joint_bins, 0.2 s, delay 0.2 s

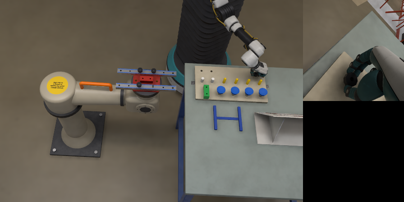R joints 44 -4 52 31 -81 -68, 594 -91 884, 0 0 -100, 35 94 0, 23, tips 15 25 124, 24 62 126, 6 63 125, -10 40 64, -21 39 57. Torso joints 441. Base. Camera 1231 -1180 2524, -41 24 -88, 47 88 2

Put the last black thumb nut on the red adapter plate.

101 142 176 128 125 163 20 128 130 128 128 128 128 128 127 128 128 128 127 128 128 128 128 128 128 128
